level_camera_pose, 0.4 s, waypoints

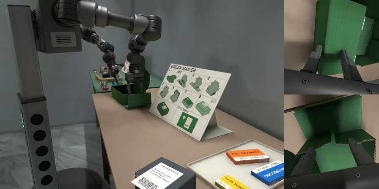R -51 336 1314, 0 100 0, -91 0 -41, 68. L -174 326 1519, 34 87 -35, 28 -45 -85, 40. Base. Camera 1200, -1 26 97, 100 2 0
R487584578500600500409500459068 L457582630534587465528455415040 B500500500

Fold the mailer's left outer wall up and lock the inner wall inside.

R487587578499600500409499458069 L459584630530594482533472410040
